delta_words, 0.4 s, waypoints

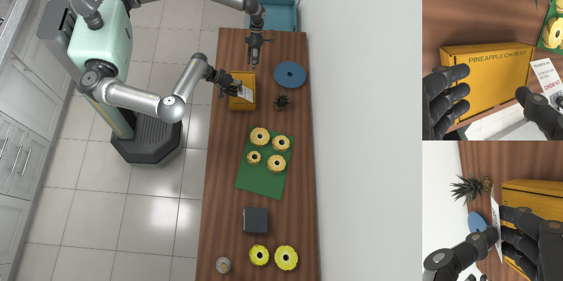R 130 1165 720, 77 64 -3, -64 77 2, 0, tips 0 -2 141, 23 13 147, 0 12 144, -23 13 146. L 208 1172 882, -1 82 -57, -7 -57 -82, 50, tips 0 35 145, 23 -33 147, 0 -33 147, -23 -33 147. Base. Camera 1333, -1 93 36, 100 1 0

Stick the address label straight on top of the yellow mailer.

R right 9 away 83 tipleft 1t500506497i500500499m500492497r500500500 L away 1 tipaway 0 close 1t500500501i500500500m500500500r500499500 B500500500
